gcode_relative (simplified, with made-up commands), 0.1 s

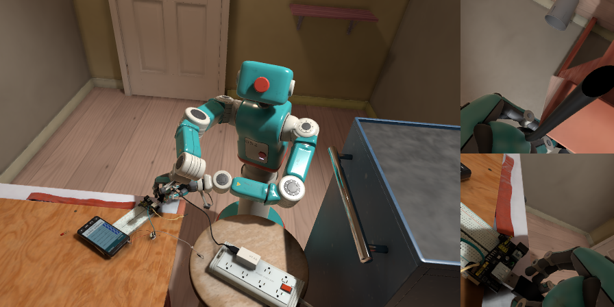R 491 -140 775, 23 -4 -97, -29 -96 -2, 20, tips 10 16 82, 16 46 83, 4 46 83, -6 27 41, -14 25 38. L 475 -134 765, 95 -31 2, 31 95 10, 0, tips 9 -24 82, 15 -28 81, 4 -40 84, -7 -26 40, -14 -26 36. Camera 953 245 1426, -71 -29 -64, -43 90 6

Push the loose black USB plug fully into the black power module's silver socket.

T1 G91 G1 X0.1 Y0.0 Z2.8 A0.0 B0.0 C0.0 S19.8
T2 G91 G1 X0.3 Y-0.5 Z0.1 A0.0 B0.0 C0.0 S0.0
